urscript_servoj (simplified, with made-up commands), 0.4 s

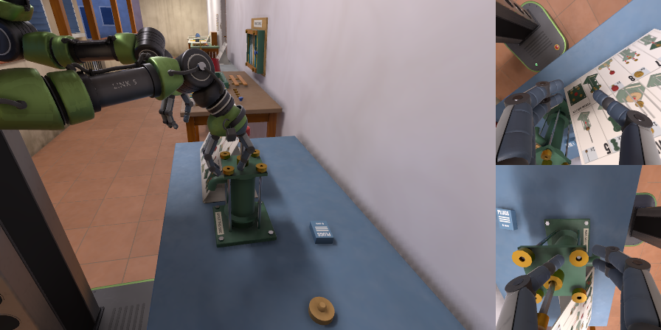R joints -32 -6 100 -21 -59 -147, 443 -34 949, 0 0 -100, -100 -7 0, 41, tips 0 -30 145, 12 28 147, -12 29 147. L joints -7 -29 123 -35 -72 -119, 319 249 976, 0 0 -100, 66 75 0, 44, tips 0 31 145, 12 -30 147, -12 -30 146. Torso joints 821. Base. Camera 378 -580 1259, 18 86 -49, 98 -20 1
right: servoj([-0.5589, -0.0995, 1.7400, -0.3635, -1.0342, -2.5600])
right: rq_move(172)
right: set_thumb([0.000, -0.030, 0.145])
right: set_index([0.012, 0.028, 0.147])
right: set_middle([-0.012, 0.029, 0.147])
left: servoj([-0.1306, -0.5123, 2.1384, -0.6023, -1.2505, -2.0720])
left: rq_move(166)
left: set_thumb([0.000, 0.031, 0.145])
left: set_index([0.012, -0.030, 0.147])
left: set_middle([-0.012, -0.030, 0.146])
set_torso([0.821])
set_base([0.000, 0.000, 0.0000])

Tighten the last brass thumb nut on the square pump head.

right: servoj([-0.5565, -0.1012, 1.7408, -0.3604, -1.0283, -2.5633])
right: rq_move(196)
right: set_thumb([0.000, -0.022, 0.145])
right: set_index([0.012, 0.019, 0.147])
right: set_middle([-0.012, 0.021, 0.147])
left: set_thumb([0.000, 0.030, 0.145])
set_base([0.000, 0.000, 0.0002])
